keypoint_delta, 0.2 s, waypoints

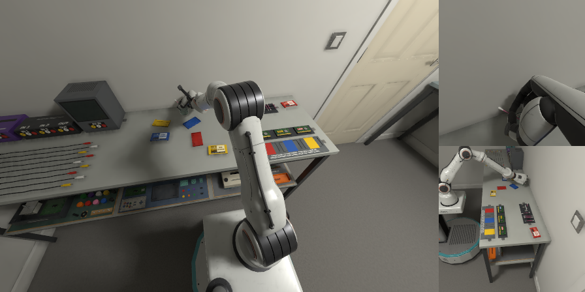R -255 576 805, -76 62 21, 27 1 96, 0, tips 24 58 154, 27 74 156, 9 64 89, -15 61 79, -31 60 72. Base. Camera 636, 0 78 63, 100 0 0

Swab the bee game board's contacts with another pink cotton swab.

R501518499500499501500499501t500504497i500497498m500499500r500500500l501500500 B500500500
